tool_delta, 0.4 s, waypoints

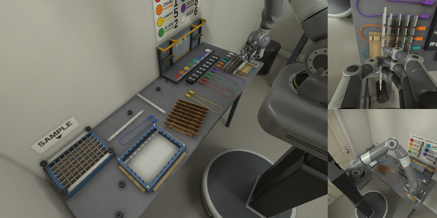R 480 668 940, -11 99 11, -72 -15 68, 0, tips 0 -11 175, 30 10 178, 0 10 178, -30 10 178. Base. Camera 1556, -6 77 64, 100 7 0

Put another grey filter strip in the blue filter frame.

R502502488t500514494i500494498m500494498r500493497 B500500500
